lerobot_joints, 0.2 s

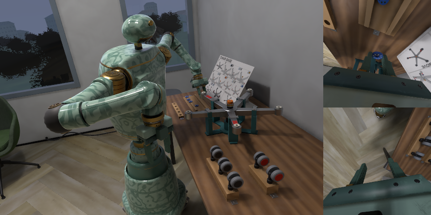R joints 86 89 -68 118 -128 122 -168, 370 -442 300, 0 0 -100, 42 91 0, 63. L joints 57 114 -99 117 140 -31 -78, 253 474 119, 33 -37 -87, 75 66 0, 29. Torso joints 301. Base. Camera 684 -954 737, -44 80 -41, 90 42 -13
{"right_j1.pos": 85.7, "right_j2.pos": 89.3, "right_j3.pos": -67.5, "right_j4.pos": 117.8, "right_j5.pos": -127.6, "right_j6.pos": 121.9, "right_j7.pos": -168.4, "right_grip.pos": 57, "left_j1.pos": 57.3, "left_j2.pos": 113.6, "left_j3.pos": -99.1, "left_j4.pos": 116.7, "left_j5.pos": 140.4, "left_j6.pos": -30.6, "left_j7.pos": -78.4, "left_grip.pos": 26, "t1.pos": 300.5, "forward.pos": 0.0, "left.pos": 0.0, "turn_left.pos": 0.0}

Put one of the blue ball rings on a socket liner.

{"right_j1.pos": 85.7, "right_j2.pos": 89.3, "right_j3.pos": -67.5, "right_j4.pos": 117.7, "right_j5.pos": -127.5, "right_j6.pos": 121.9, "right_j7.pos": -168.5, "right_grip.pos": 57, "left_j1.pos": 51.8, "left_j2.pos": 111.0, "left_j3.pos": -85.8, "left_j4.pos": 116.5, "left_j5.pos": 136.0, "left_j6.pos": -33.0, "left_j7.pos": -63.5, "left_grip.pos": 0, "t1.pos": 300.5, "forward.pos": 0.0, "left.pos": 0.0, "turn_left.pos": 0.0}
